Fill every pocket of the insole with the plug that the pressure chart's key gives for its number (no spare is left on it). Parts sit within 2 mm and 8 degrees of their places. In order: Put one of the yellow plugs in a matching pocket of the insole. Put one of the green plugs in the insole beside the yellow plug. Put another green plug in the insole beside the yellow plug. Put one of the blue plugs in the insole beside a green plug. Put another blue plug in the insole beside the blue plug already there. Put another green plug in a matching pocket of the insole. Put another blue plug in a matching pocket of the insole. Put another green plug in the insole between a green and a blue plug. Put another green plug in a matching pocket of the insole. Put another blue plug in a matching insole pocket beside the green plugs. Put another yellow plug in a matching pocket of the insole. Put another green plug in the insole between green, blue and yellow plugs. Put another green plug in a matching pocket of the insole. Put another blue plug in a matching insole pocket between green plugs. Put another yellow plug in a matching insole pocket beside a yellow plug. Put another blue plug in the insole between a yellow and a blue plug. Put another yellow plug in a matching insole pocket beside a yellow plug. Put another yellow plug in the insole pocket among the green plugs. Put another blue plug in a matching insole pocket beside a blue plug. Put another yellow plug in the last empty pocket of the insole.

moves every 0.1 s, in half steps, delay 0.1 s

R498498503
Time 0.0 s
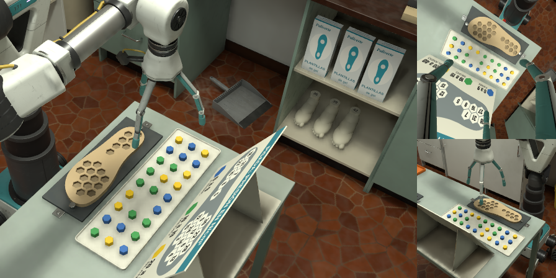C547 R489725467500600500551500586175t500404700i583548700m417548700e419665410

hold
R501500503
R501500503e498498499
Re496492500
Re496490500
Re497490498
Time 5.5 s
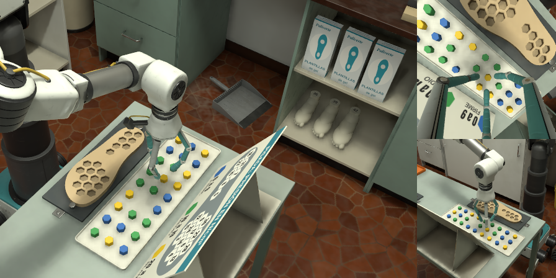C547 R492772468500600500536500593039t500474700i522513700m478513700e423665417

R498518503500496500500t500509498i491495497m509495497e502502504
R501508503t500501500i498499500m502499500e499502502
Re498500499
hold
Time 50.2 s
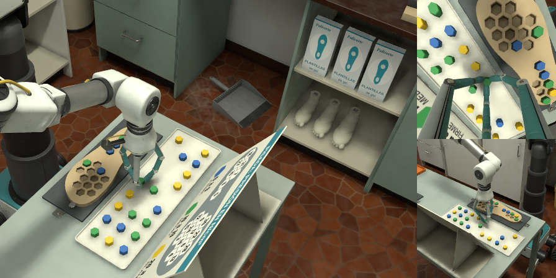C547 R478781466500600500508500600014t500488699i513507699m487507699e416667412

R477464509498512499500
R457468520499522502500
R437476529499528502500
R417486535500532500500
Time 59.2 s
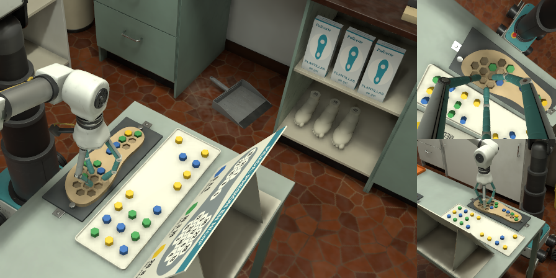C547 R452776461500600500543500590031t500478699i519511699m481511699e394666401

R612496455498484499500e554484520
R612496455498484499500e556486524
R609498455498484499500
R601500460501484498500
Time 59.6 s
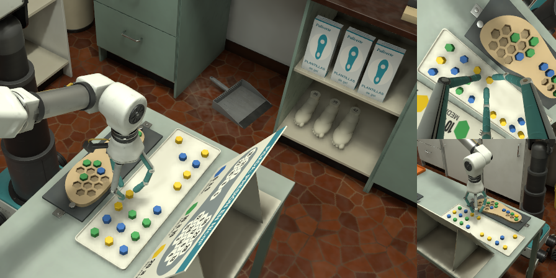C547 R473776452499600500533500594031t500478699i519511699m481511699e405662405

R588506466500486500500
R564510474498488499500
R544510483498488499500
R521508492
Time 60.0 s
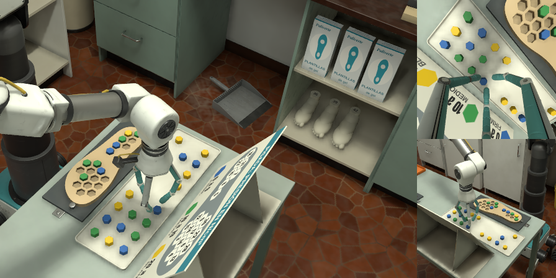C547 R488777446499600500525500597031t500478699i519511699m481511699e414662410

hold
hold
hold
R499514502t500502500i498499500m502499500
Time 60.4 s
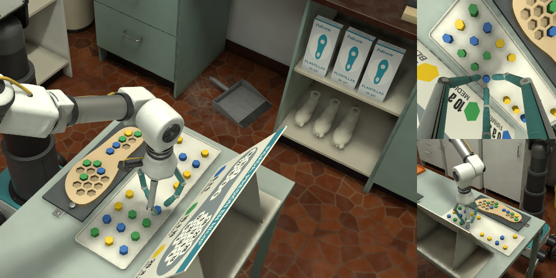C547 R490778445500600500522500598031t500478699i519511699m481511699e416663411

R499526502t500504500i496498500m504498500
R501524503t500504500
R500508504t500504500i496498500m504498500
Rt500504500i496498500m504498500
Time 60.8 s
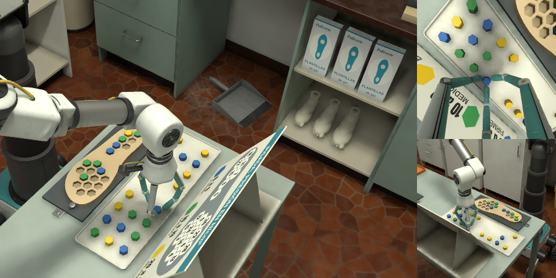C547 R491782445500600500522500598023t500482699i516509699m484509699e416665412

Rt500504500i496498500
Rt500504500i496498500m503498500
Rt500501500i499499500m501499500
Rt500504499i494496498m506496498
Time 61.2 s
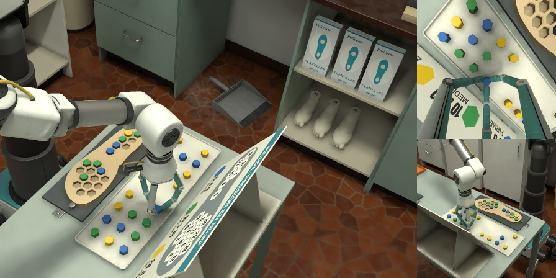C547 R490782445500600500522500598017t500486700i513508700m487508700e416666412

R499496502t500507497i491494496m510494496
R499490502
R498482503m509495497e496486495
R490470508500502500500e490480489
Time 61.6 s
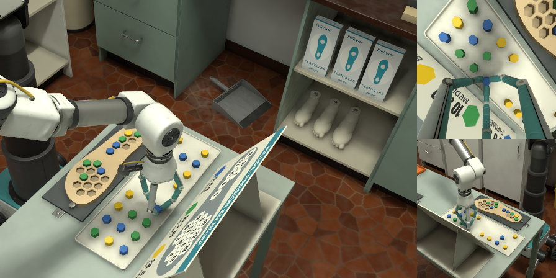C547 R490781445500600500522500598015t500486699i512507699m488507699e416665412

R476464516500506500500e485474483
R453468525500510500500e470482476
R433474535500514500500e460486473
R411486548500514500500
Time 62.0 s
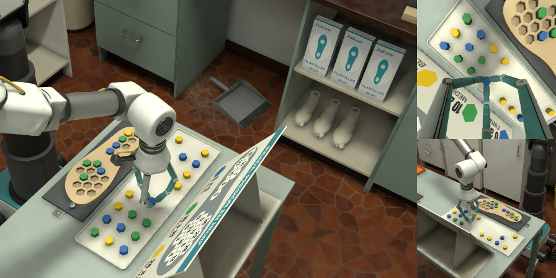C547 R485775447500600500526500596015t500486699i512507699m488507699e414661409

R396494555500516500500
R387498559500516500500
R386498560500516500500
R386498560500516500500
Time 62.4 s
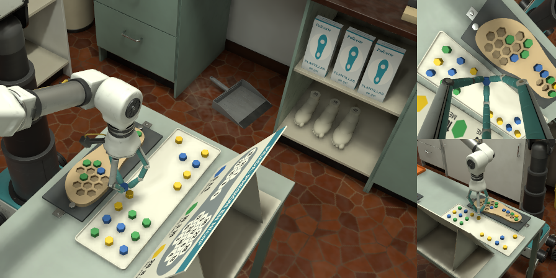C547 R466774457501600500536500593015t500486699i512507699m488507699e404662404

R389500560502516501500e453516484
R398500556501516503500e458520488
R412498549501514503500e463520491
R432502537499514502500e468524494
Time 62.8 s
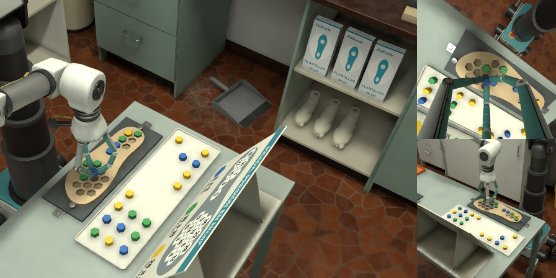C547 R446775467500600500545500589015t500486699i512507699m488507699e395666401

R453504525500512500500e476516497
R474506514
R490502508
hold
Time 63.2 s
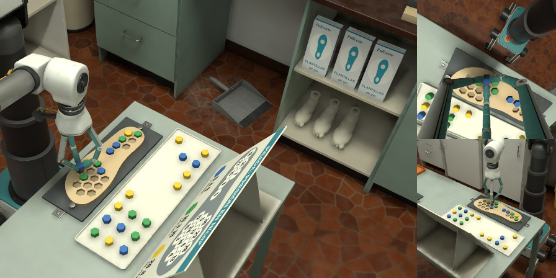C547 R438775471500600500551500586015t500486699i512507699m488507699e391669401

hold
R501506503
R501512503500502500500
R500516504
R501514503
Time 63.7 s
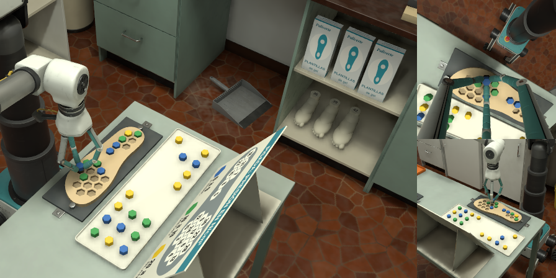C547 R439777471500600500551500586015t500486699i512507699m488507699e391670401

hold
hold
hold
hold
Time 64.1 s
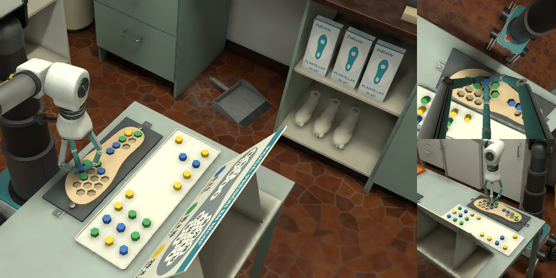C547 R439779471500600500552500586015t500486699i512507699m488507699e392671402

R498500503t500503499i495498498m504498498
Rt500501500i499500500m500500501
Rt500499500i501500500m499500500
R501498503t500498500i502501500m499501500
R506488502500502500500t500498500i502501500m498501500
R513478501500506500500t500497500i502501500m497502500
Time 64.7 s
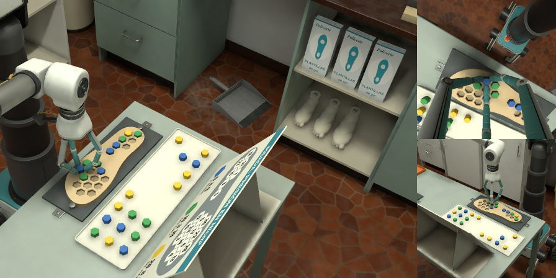C547 R438779471500600500552500586018t500484699i513507699m487508699e391672402

R532476499500512500500t500495500i505503500m495503500
R552484497500516500500t500495500
R583492493500520500500m497502500
R605496491500520500500
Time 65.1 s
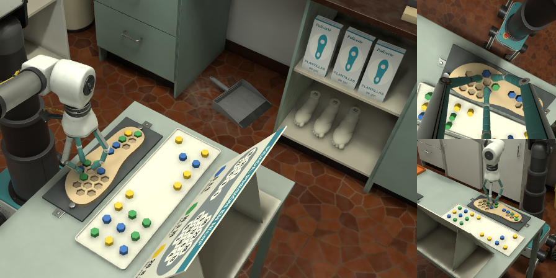C547 R444776471500600500557500582029t500479699i518510699m482510699e394670402

R620498490498518499500e568488527
R621498492498518499500
R621496492498518499500
R620496490500520500500
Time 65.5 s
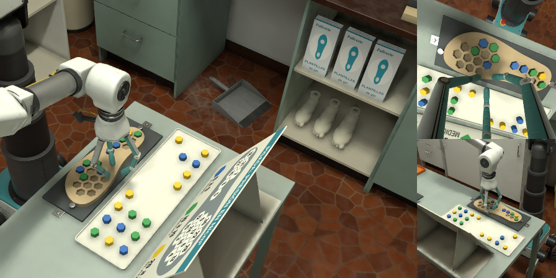C547 R464776468500600500566500575031t500478699i519511699m481511699e406669407

R619496488500520500500
R616498488500518500500
R607502492499518497500
R594506493499518497500e550506544
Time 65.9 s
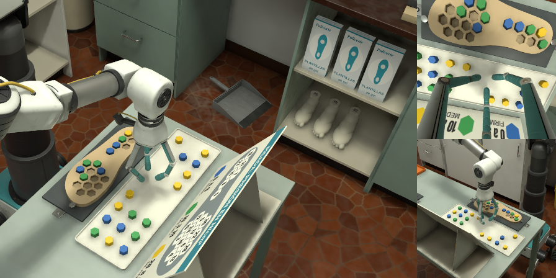C547 R486776466499600500575501566031t500478699i519511699m481511699e419669415

R570510494499518497500
R550510496498514499500
R524508499
R509502501498504499500
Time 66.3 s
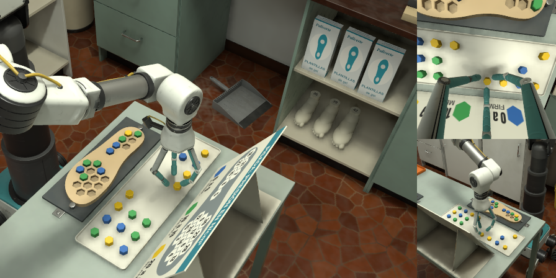C547 R501777465499600500582500557031t500478699i519511699m481511699e427671423

hold
hold
hold
R499514502t500502500i498499500m502498500
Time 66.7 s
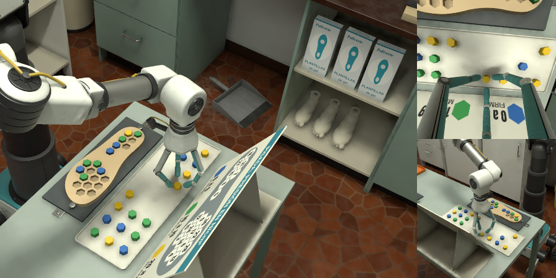C547 R502778464500600500583500556031t500478699i519511699m481511699e427671423

R499528502t500504500i496498500m504497500
hold
Rt500504500i496498500m504498500
Rt500504500i496498500m504498500
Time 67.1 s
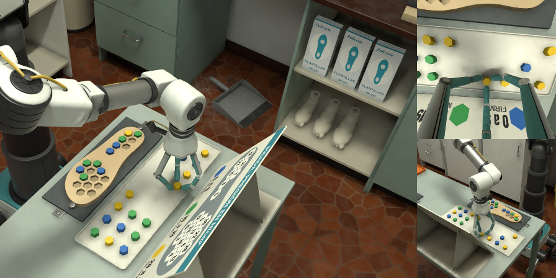C547 R502782464500600500583501556024t500482699i516509699m484509699e427673424

Rt500504500i496498500m504498500
Rt500504500i496498500m504498500
Rt500501500i498499499m502499499
Rt500504498i493496497m507496497
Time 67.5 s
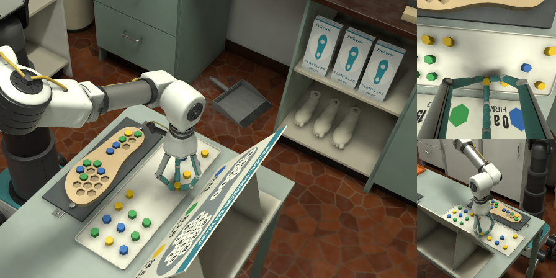C547 R502782464500600500583500556016t500485699i513508700m487507700e427674424

R499496502t500506497i490494496m510494496
R499490502i491495497
R498480503500498500500m509495497
R489470502500496500500
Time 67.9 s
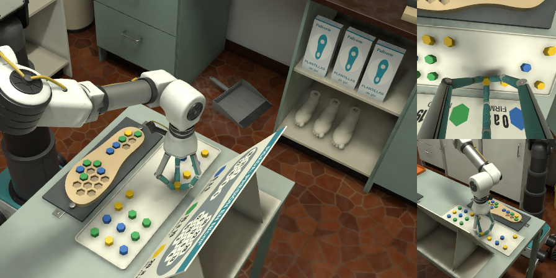C547 R502781464500600500583500556015t500486698i512507699m488507699e427673424

R477464499500492500500t500506499
R454468497500486500500
R434474496500480500500
R413486495500478500500e445480449
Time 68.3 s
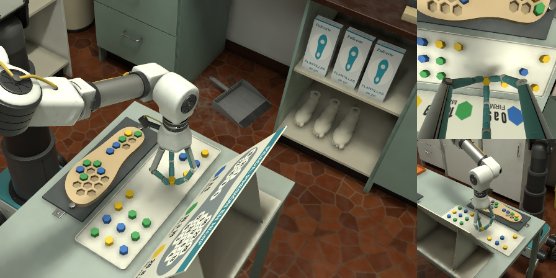C547 R497775464500600500579500561015t500486699i512507699m488507699e424670420

R401494492500478500500
R392498491502478501500
R389498492501478503500
R389498492499478502500
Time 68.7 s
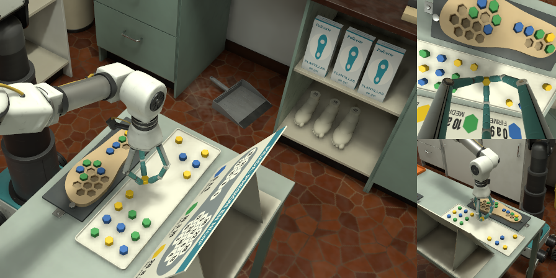C547 R479774462501600500570499572015t500486699i512507699m488507699e413667411

R393498494499478502500
R400498494500478500500e430488465
R413498495502478501500
R436502497500480500500
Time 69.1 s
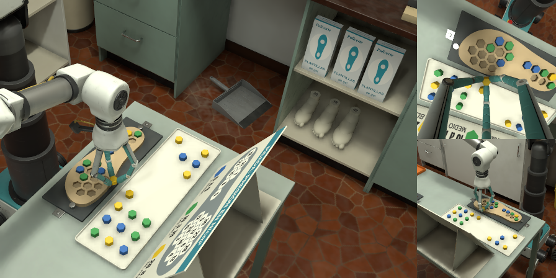C547 R459774460501600500559500581015t500486699i512507699m488507699e399666403

R456506498499484502500
R476506501499490502500
hold
hold
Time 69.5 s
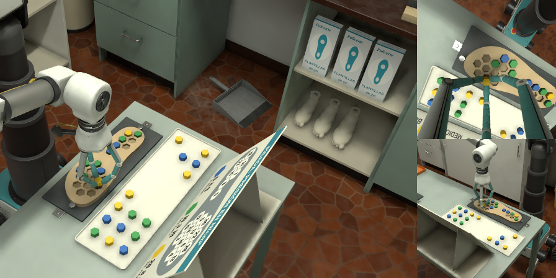C547 R452775459500600500551500586015t500486699i512507699m488507699e393666400

hold
R501504503
R502510501500502500500
R499514502
R499514502
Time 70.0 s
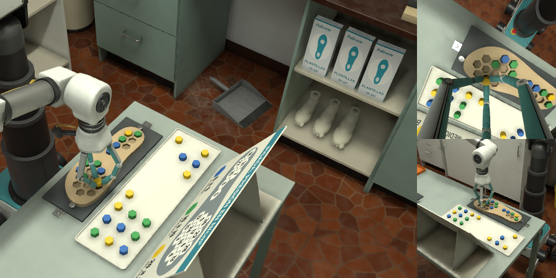C547 R452777459500600500551500586015t500486699i512507699m488507699e393666401

hold
hold
hold
R501500503t500504499i494496498m507496498
Rt500501499i498499499m502499499
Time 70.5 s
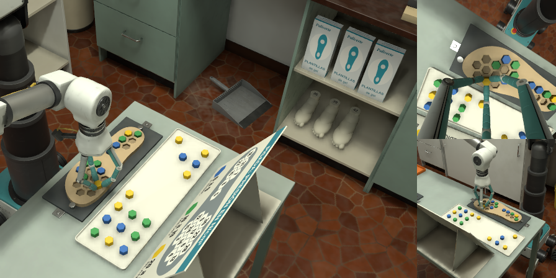C547 R452779459500600500551500586015t500486699i512507699m488507699e393667401

Rt500499500i501500500m499500500
Rt500499500i501501500m499501500
R503486499500498500500t500498500i501501500m498501500
R509476494t500498500i502501500m498501500
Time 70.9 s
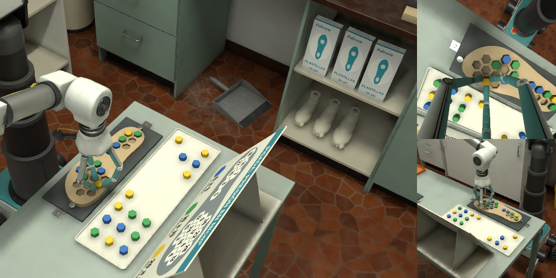C547 R452779459500600500551500586018t500484699i513508699m487507699e393668401

R523476482500496500500t500494500i505503500m495503500
R541486469500496500500i505503500m495503500
R565494449500494500500
R580496437e529478507
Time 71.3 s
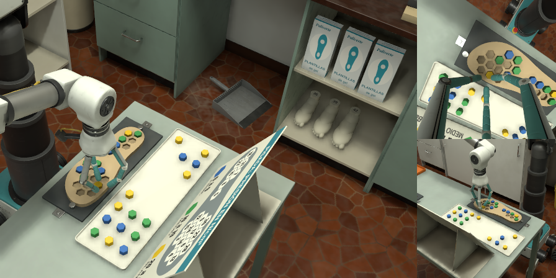C547 R456776456500600500550500587028t500479699i518510699m482510699e394665401

R583500436500494500500
R574504443
R556510457498494499500
R538510470
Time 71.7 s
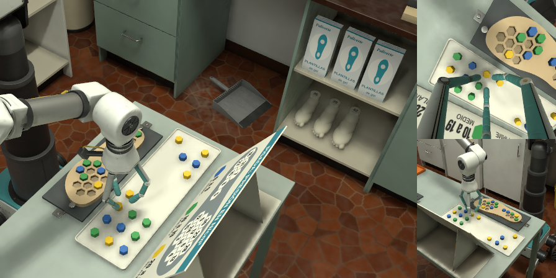C547 R470776445499600501547500588031t500478699i519511699m481511699e400662402

R519508486
hold
hold
hold
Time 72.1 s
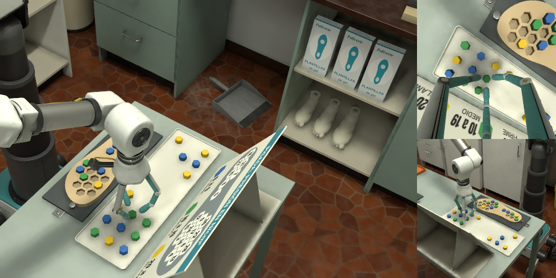C547 R475778440500600500545500589031t500478699i519511699m481511699e402663404

R500514504t500502500i498499500m502499500
R500526504t500504500i496498500m504498500
R498524503i496498500m504498500
R499508502t500504500i496498500m504498500
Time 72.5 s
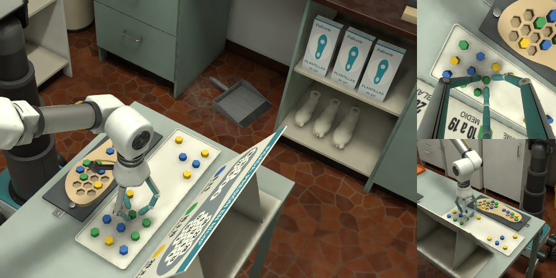C547 R475781440500600500545500589025t500481699i516510699m483510699e403665404

R499498502t500504500i496498500m504498500
Ri496498500m504498500
Rt500504500i496498500m504498500
Rt500501500i499499499m502499499
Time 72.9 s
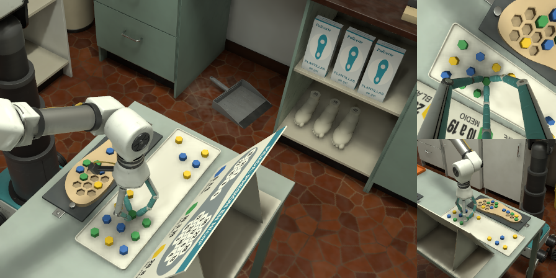C547 R475782440500600500545500589017t500485699i513508700m487508700e403665404

Rt500504498i494496497m507496497
R499496502t500506498i490494496m510494496
R499490502m509495497
R498480503t500506498i491495497
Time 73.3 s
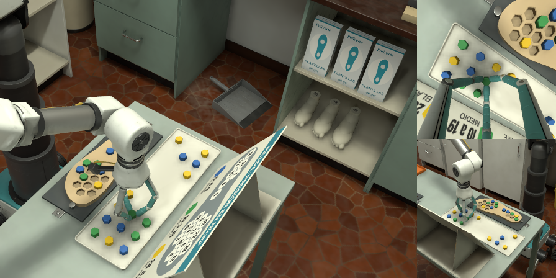C547 R475782440500600500545500589015t500485699i512507699m488507699e403665404

R494470510
R485464516500502500500
R471466531
R454476542500504500500e479490489
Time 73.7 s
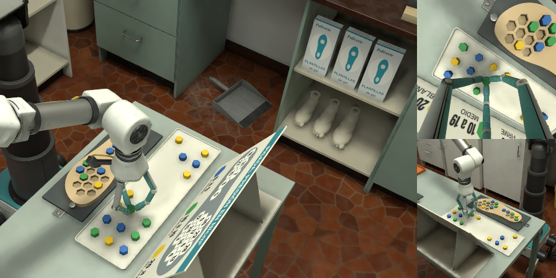C547 R474777442500600500546500589015t500486699i512507699m488507699e402663403

R441486555e476498489
R433494564500504500500e479502492
R428498568501504503500e477512492
R427498570501504503500e477518495
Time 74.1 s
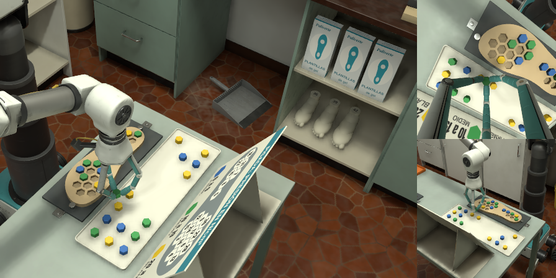C547 R463774452501600500548500588015t500486699i512507699m488507699e398662401

R433498564500504500500e479516496
R441498555500504500500
R456502543
R469506530502504501500
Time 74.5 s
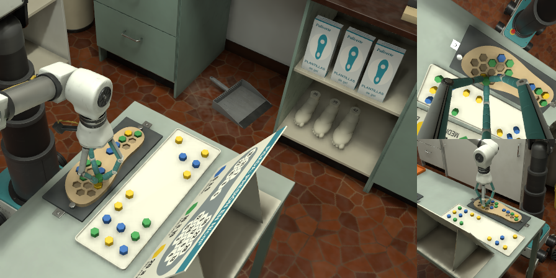C547 R451774463500600500550500587015t500486699i512507699m488507699e395665401

R485504516
hold
hold
R500498504
hold
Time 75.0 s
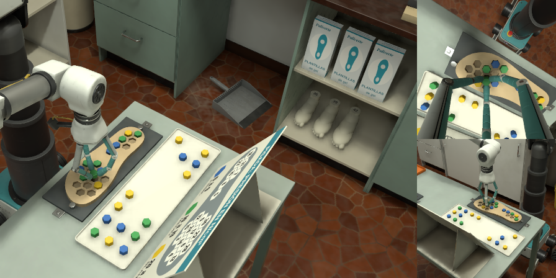C547 R448775465500600501551500586015t500486699i512507699m488507699e394667401

hold
R499506502498500499500
R501512503
R501516503
R501514503
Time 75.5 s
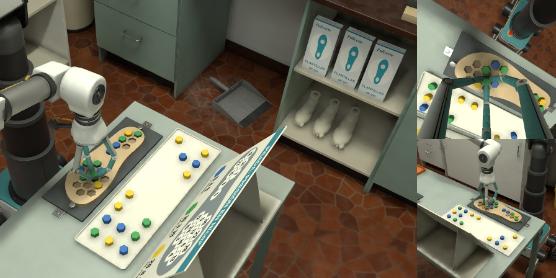C547 R448777465500600500551500586015t500486699i512507699m488507699e394668402

hold
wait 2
R499500502t500504499i494497498m506496498
Rt500501499i498499499m502499499
R499500502t500499500i501500500m499500500
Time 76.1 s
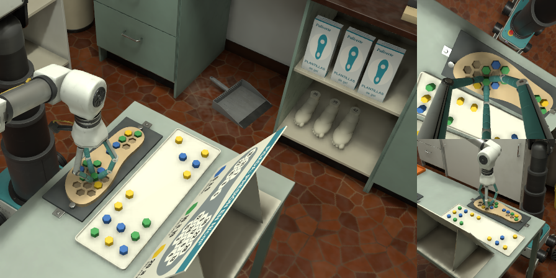C547 R449779465500600500551500586015t500486699i512507699m488507699e394669402

Rt500499500i501501500m499501500
R500488500500498500500t500498500i502501500m499501500
R501476491t500498500i502501500m498501500
R504476472500496500500t500495500i505503500m495503500
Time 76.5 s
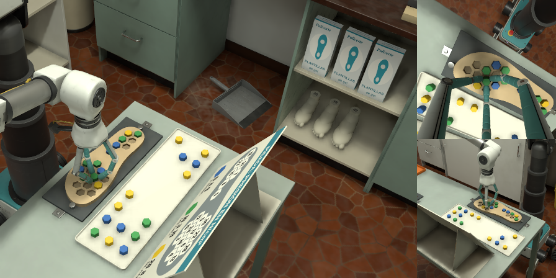C547 R449779465500600500551500586019t500484699i513508699m487508699e394669402

R508484450500494500500m495503500
R513492423500492500500t500497501i504502500
R514496403500492500500t500498501m498501500
R517496390498492499500e458462480
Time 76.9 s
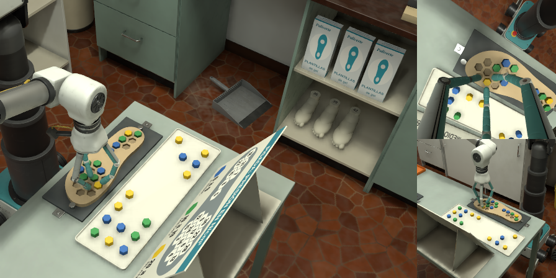C547 R450776457500600500548500588030t500479699i518511699m482511699e390665399

R516498389498492499500e466468486
R516500396497492501500
R512506410499492502500
R510510435500492500500
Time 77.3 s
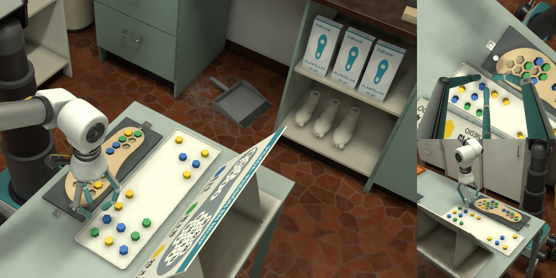C547 R453776436500600500543500590032t500478700i519511699m481511699e383659396

R506512457
R502506478
R501502491
hold
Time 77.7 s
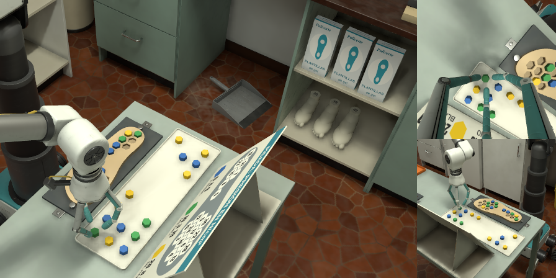C547 R454778426500600500540500592032t500478700i519511699m481511699e381659396

hold
hold
R497514505500496500500t500505500i496498500m504498500
R497526505500492500500
R497524505t500505500m504498500
